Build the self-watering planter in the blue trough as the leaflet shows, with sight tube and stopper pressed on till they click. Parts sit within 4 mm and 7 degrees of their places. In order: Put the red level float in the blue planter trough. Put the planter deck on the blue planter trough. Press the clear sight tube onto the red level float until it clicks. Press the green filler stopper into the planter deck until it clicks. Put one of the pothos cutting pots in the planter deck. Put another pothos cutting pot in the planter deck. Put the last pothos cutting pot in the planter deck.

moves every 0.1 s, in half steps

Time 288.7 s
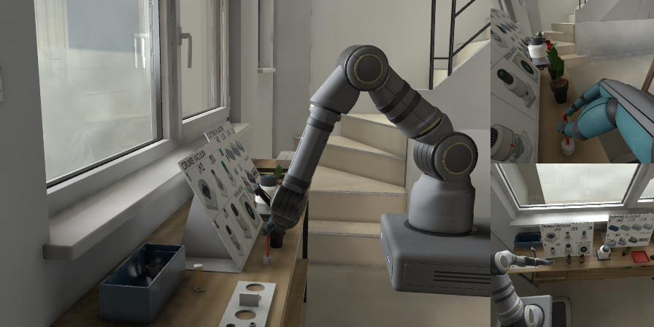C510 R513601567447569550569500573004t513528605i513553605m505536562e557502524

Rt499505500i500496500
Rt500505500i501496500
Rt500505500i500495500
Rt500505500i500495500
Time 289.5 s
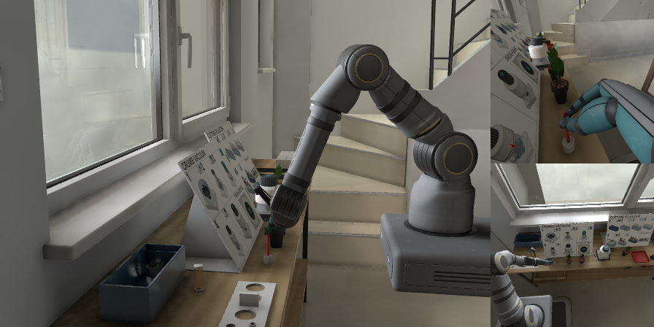C510 R513600567447569550569500573000t513534605i514549605m505537560e557502524

R491402496500494500500m500500497
R482370490500488500500
R461360480500478500500
R437368467500468500500
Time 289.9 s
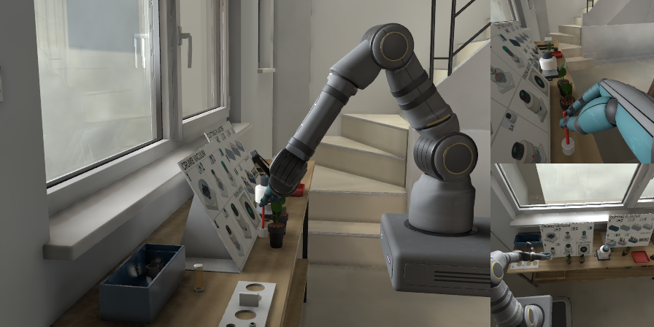C510 R509580564444569545563500578000t513534605i513549606m505537558e569492526

R412396452500458500500
R388434439500448500500
R369466429500444500500
R362488426500442500500
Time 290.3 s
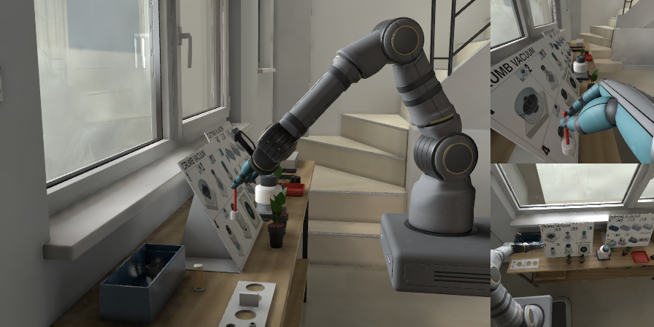C510 R493569556435569531543500591000t513534605i513549606m505537558e574489526

R355498427500442502500
R352504432500446502500
R348514452500456502500
R347528478500472502500
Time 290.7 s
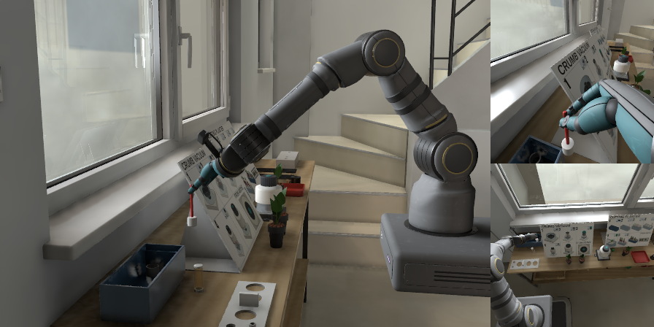C510 R466570543428569509512500599000t513534605i513549606m505537558e564495524

R360554499500484502500t500505499m500500499
R386584508
R418600510
R449594508
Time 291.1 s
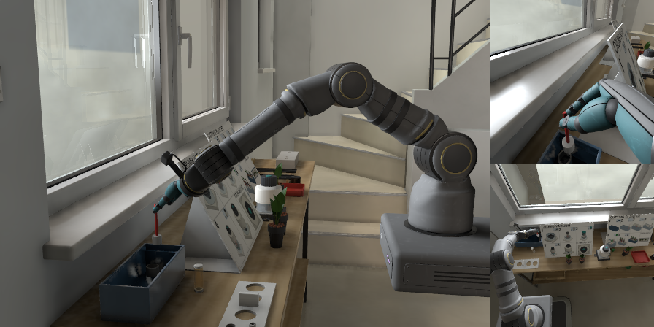C510 R448582543428569505507500600000t512534605i513548606m505537557e550511524

R472570507
R489542504
hold
hold
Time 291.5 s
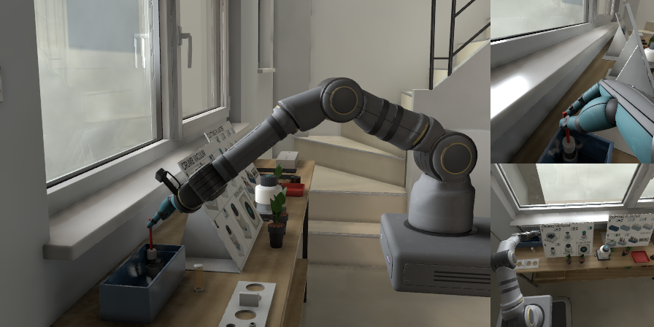C510 R445589544427569505507500600000t512534605i513548606m505537557e546518524

hold
hold
R501510504498500502500
R503522505
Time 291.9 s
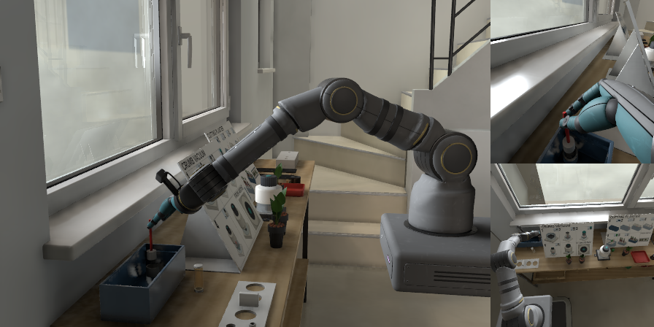C510 R445590544427568505507501600000t512534605i513548606m505537557e545518524

R503532505496500501500
R504534503498500502500
R502532502
R500530502
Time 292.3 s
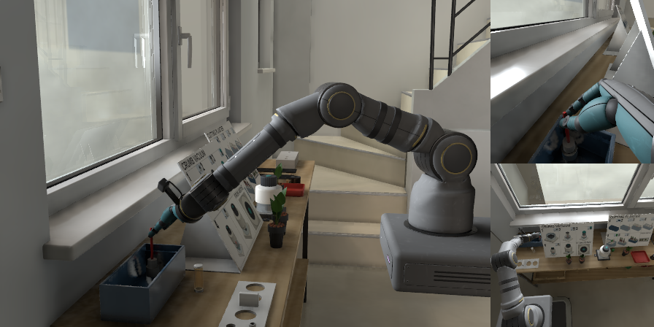C510 R446595544427568504507502600000t512534605i513548606m505537557e544520524

R500530502
R500526502
hold
R500508500
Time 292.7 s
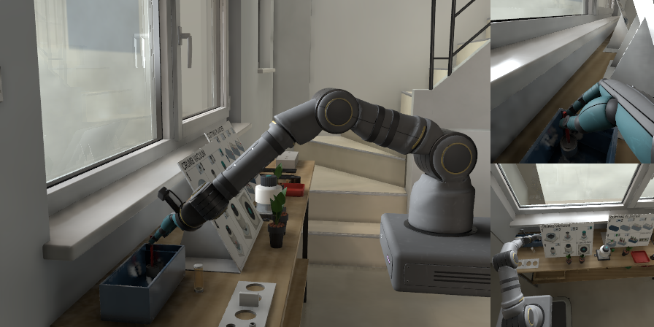C510 R446599544427568504507502600000t512534605i513548606m505537557e543523524

hold
hold
hold
Rt501505499i501495499
Rt500502500i500498500
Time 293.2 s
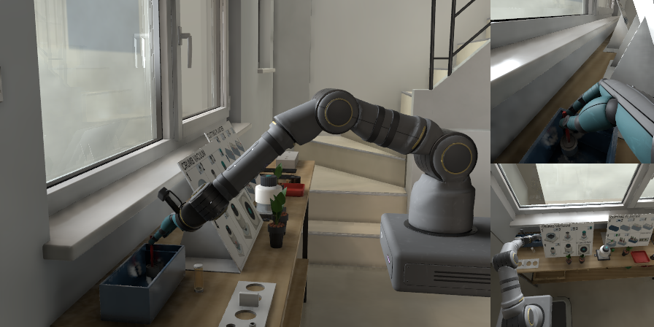C510 R446600544427568504507502600000t513534606i514548606m505537557e543524523

Rt500499500i500501500
Rt500499500i500501500
Rt500498499i500502499
Rt500497500i500503500
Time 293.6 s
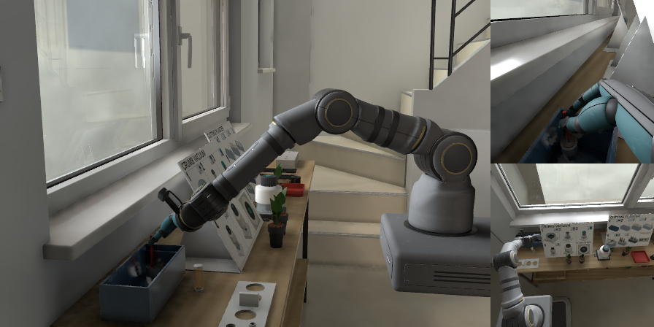C510 R446600544427568504507502600000t513532605i514550606m505537557e543524523

Rt500493499i499506499m500500501
Rt500490500i499508500m500500502
Rt500492499i499505499m500500504
Ri500502500m500500504
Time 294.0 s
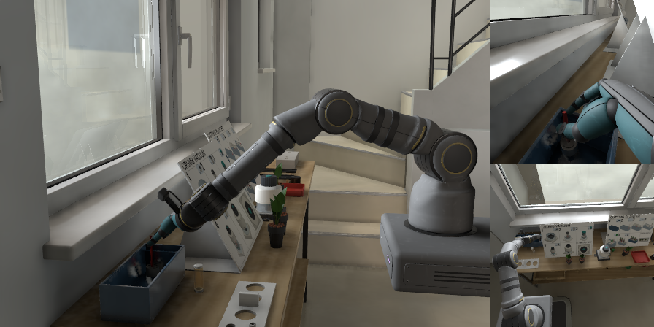C510 R446600544427568504507502600010t513524605i513556605m506537559e543524523

Rt500499500i500499500m500500502
Rm500500502
R506494501
R526468501
R549438499e538424491
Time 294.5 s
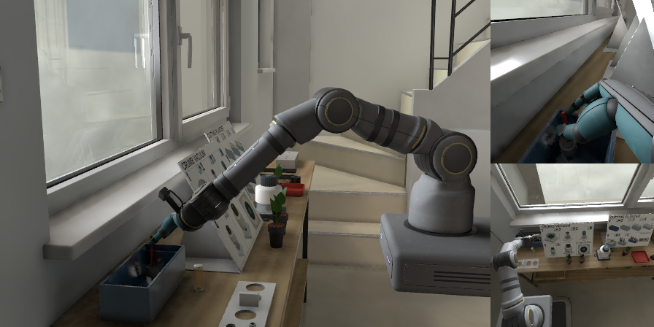C510 R447599544427568504507502600010t513523605i513556606m506536562e544522523

R555412499
R547406499
R529430500
hold
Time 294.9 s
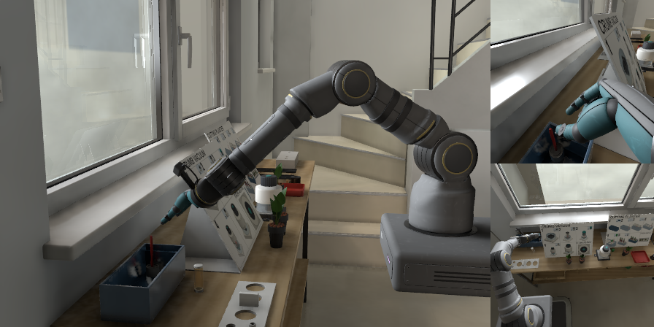C510 R454585544426568504507502600010t513523605i513556605m506536562e552508523

hold
hold
R500498502
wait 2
Rt500500499
Rt500496500i500505501m499500503
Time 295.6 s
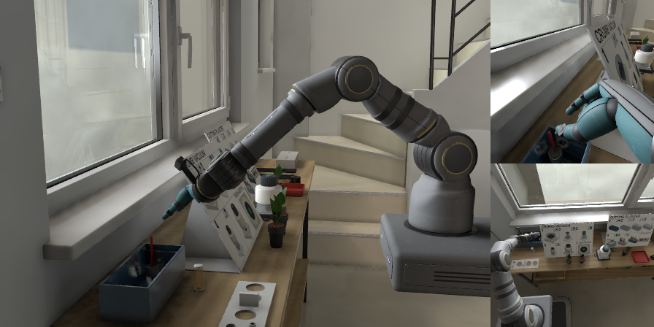C510 R455583544427568504507502600010t513523605i513556605m506536562e552507523

Rt500486502i500516502m499503518
Rt500475501i502526501m498521536
Rt500471498i502526498m498541538
Rt500478497i505519497m499550526
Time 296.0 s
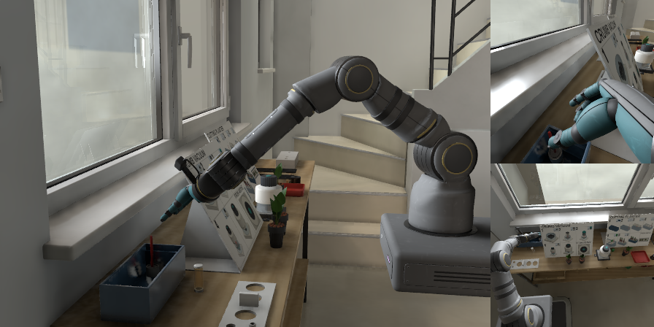C510 R455583544427568504507502600050t513502606i514579607m503552596e552507523

Rm500533509
Rm500520501
hold
hold
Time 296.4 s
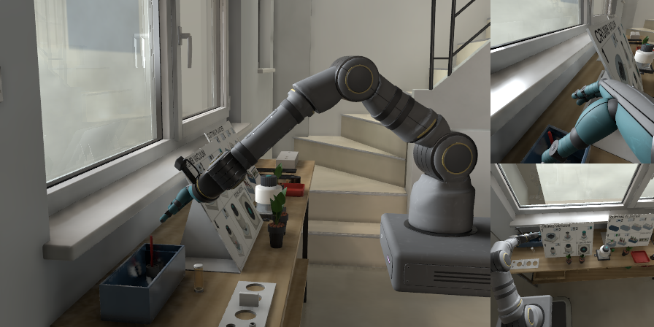C510 R455583544427568504507502600080t512490603i518589604m503588605e552507523

R496500497500494498500
R490500488503484494500
R479500473506464489500
R470502455509444483500
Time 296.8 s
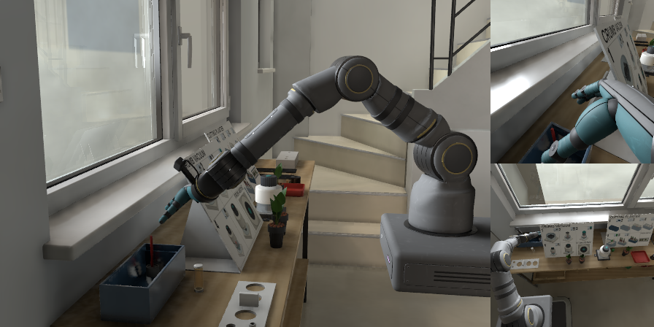C510 R453584542428570499499500600080t512489603i518589604m503590605e552507524

R466502436516420479500
R468504416523398474500e507490505
R481506398532378474500
R500508386538362473500e509488508
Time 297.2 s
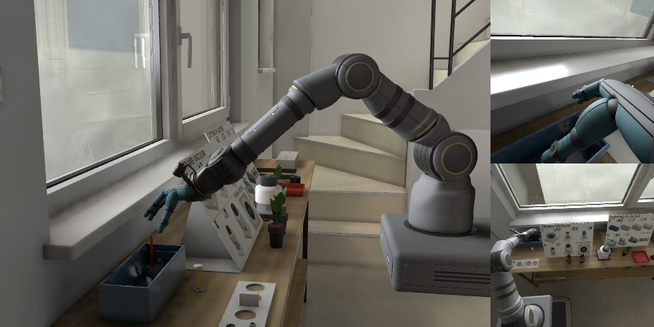C510 R448585529446580475450493586080t512489603i518589604m503590605e553506525

R529510381544350474500e509486514
R557512387549340479500e511486516
R589514401550334483500e511486518
R612514418545330488500e511488518
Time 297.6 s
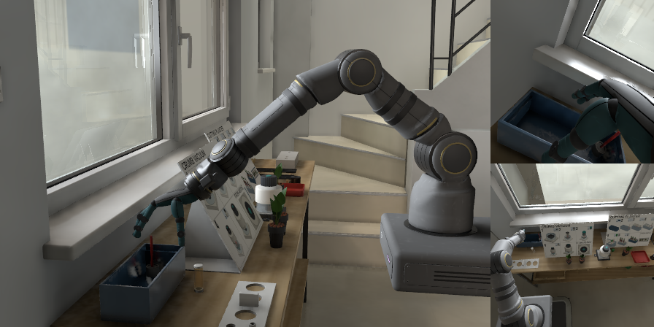C510 R455587512480592467404488526080t512489603i518589604m503590605e555504527

R630510442538334493500e511488516
R641508465529342496500e509488514
R641502487521354496500e510490512
R632496502513370496500e508492512
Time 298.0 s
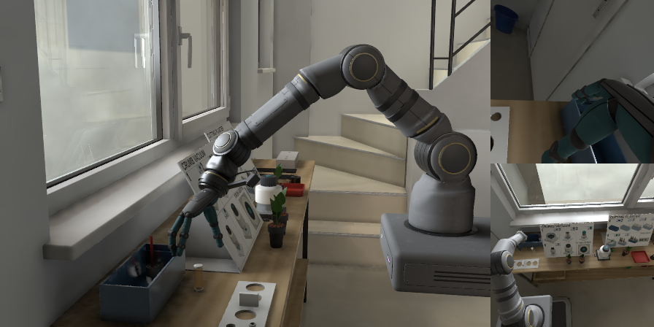C510 R479589502509599486428497431080t512489603i518589604m503590605e557501529

R616492513507390495500e506494509
R594490519503412494500e505496507
R572490518499434494500e501498504
R546492513499458494500
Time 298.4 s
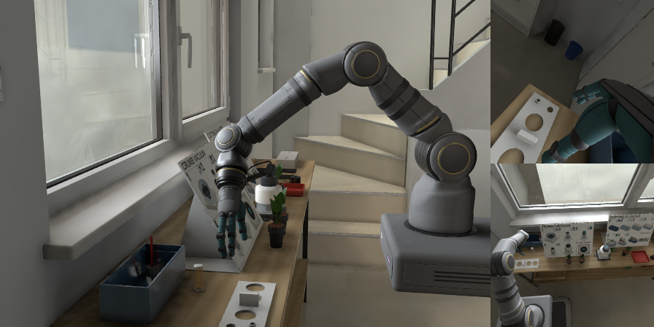C510 R496588504515599496475500403080t512489603i518589604m503590605e558500531

R525496507499478496500
R509498504
hold
hold
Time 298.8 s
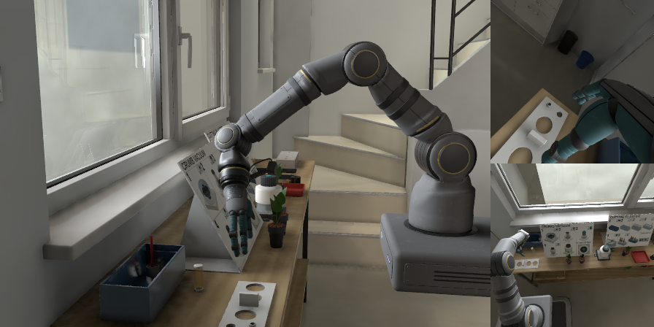C510 R499587505517599497484500401080t512489603i518589604m503590605e558500531

R500532502t500508501i500497501m500496500
R497564504t500513501i500491501m500491500
R497588504t500516501i500488501m500488500
R495586503t500513500i500489500m500488500
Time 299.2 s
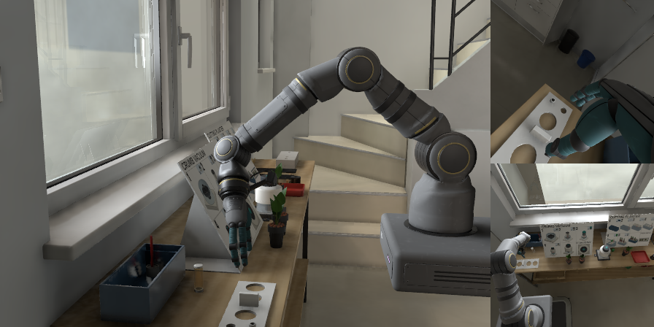C510 R498595506517598497484500401068t513501604i518580606m503582605e555504531

R498562502t500512500i500490500m500488500
R500534502500500500500t500508500i500490500m500488500
Rt500508500i500489500m500488500
Rt500506500i500499500m500499500
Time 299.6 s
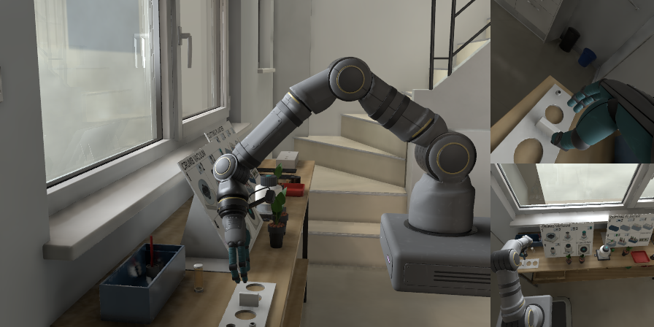C510 R498603506518598497484500401043t513512604i518568606m503568605e551508532

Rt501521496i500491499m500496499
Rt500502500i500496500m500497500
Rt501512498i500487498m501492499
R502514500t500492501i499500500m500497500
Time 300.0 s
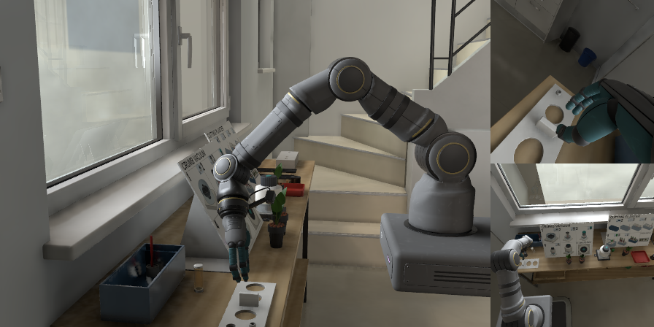C510 R498603506517598497484500401027t513522604i518561605m503563605e551508532

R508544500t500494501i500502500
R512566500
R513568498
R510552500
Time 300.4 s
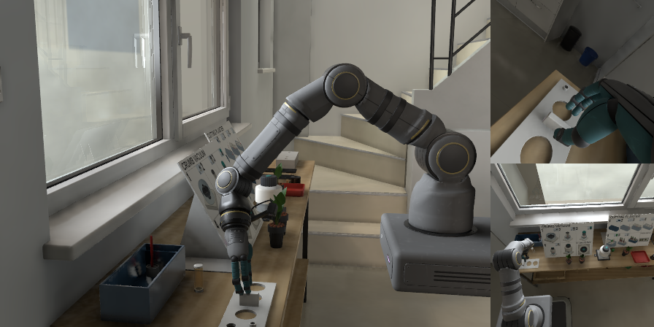C510 R500612506518598497484500401032t513517604i518562605m503562605e549512533

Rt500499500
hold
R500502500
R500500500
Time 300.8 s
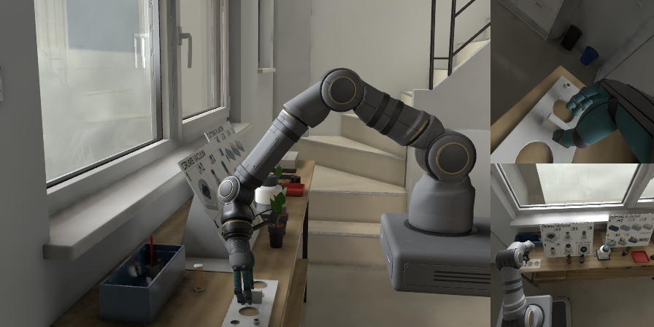C510 R500615505517598497484500401035t513515605i518563605m503562605e548513533

hold
R500494500
R494468501t500502500
R491440504
R495428517t500503500
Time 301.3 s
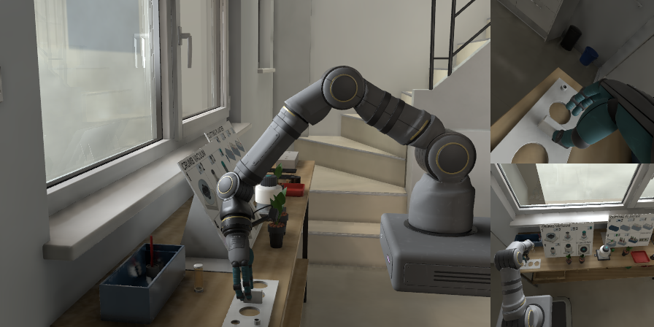C510 R500611505517598497484500401035t513515605i518563605m503562605e549512533

R500436529500498500500
R505458527t500501500
hold
Rt500499500
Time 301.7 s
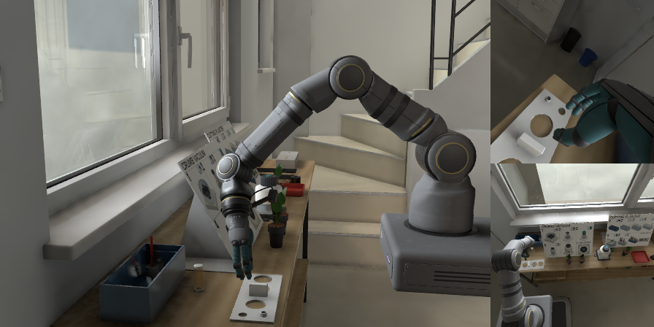C510 R500603509517598498485500401033t513517605i518563605m503562605e552507534

hold
hold
R507500518e502498500
R512500533500498500500e505496505
R517500546e506494511
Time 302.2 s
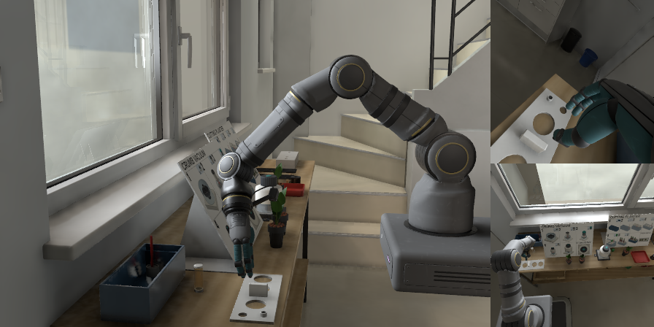C510 R501603511517598498485500401034t513516605i518563605m503562605e553507534

R517500546500498500500
R514500533
hold
R503498507
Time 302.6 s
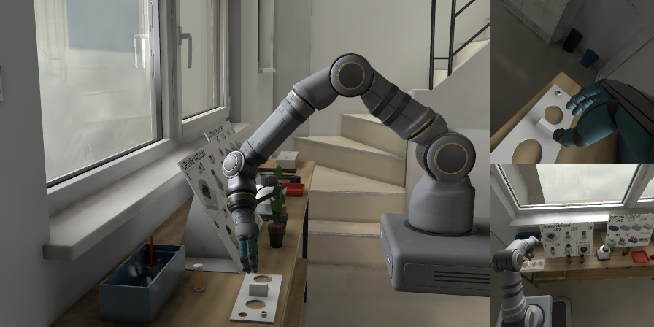C510 R503603517517598498486500401034t513516605i518563605m503562605e553506536

hold
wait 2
R500500502
R500504502
R506532501
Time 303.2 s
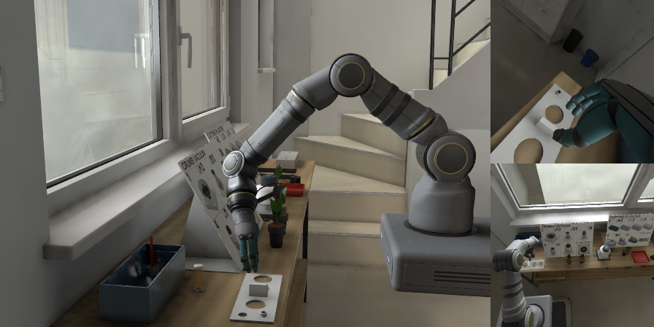C510 R503603517517598498486500401034t513516605i518563605m503562605e553506536

R510560500
R515570499
R511562498
R508538500
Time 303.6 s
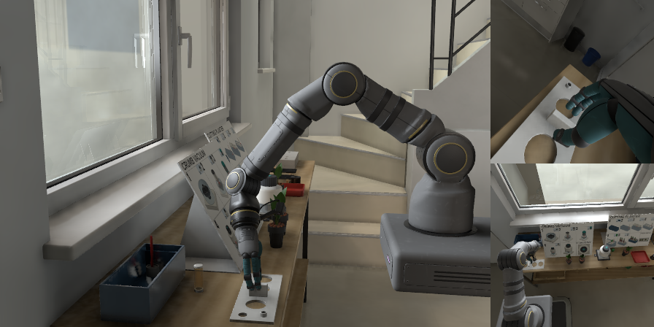C510 R505614517518598498486500401034t513516605i518563605m503562605e550510537

R504520501
hold
hold
hold
Rt501507500i500494500m500493500
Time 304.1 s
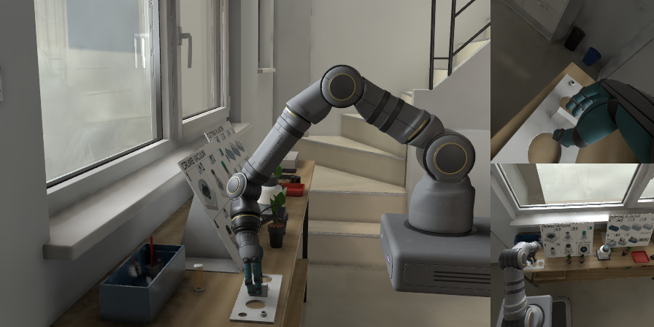C510 R505615517517598498486500401033t513516605i518563605m503562605e549512538

Rt500509501i501495501m500495502
Rt500509501i501495501m500495502
Rt501510500i501495501m500495501
Rt501510499i500495500m500494500
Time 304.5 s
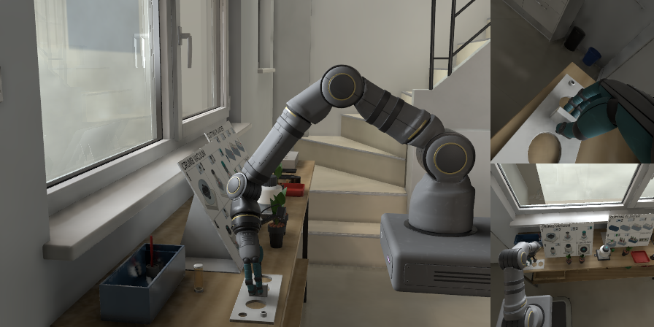C510 R505615517517598498486500401016t513527605i519556606m503555607e549512538

Ri500495500m500493499
Ri499495500m500493499
Rt500504499i499495499m500493498
Rt500507498i499494499m501492498
